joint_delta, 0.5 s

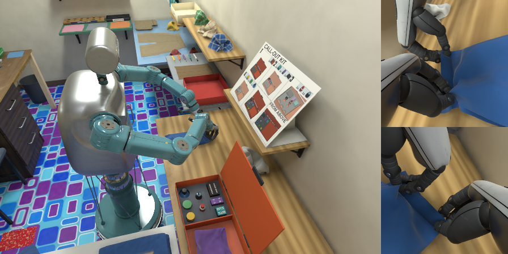R joints 72 11 -81 71 46 -57 37, 577 6 26, -7 -3 -100, 88 47 -8, 0, tips 17 45 122, 23 56 124, 4 55 124. L joints 69 35 -82 89 59 -45 13, 544 99 21, 0 0 -100, -70 71 0, 0, tips 16 -45 122, 21 -58 125, 5 -49 122. Torso joints 296. Base. Camera 234 -949 1012, 17 73 -66, 97 -23 0

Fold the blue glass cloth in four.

R515539512605487453534500t501519491i497484493m500495498 L523522515554508458522500t502482491i499518493m500502499 B500500500
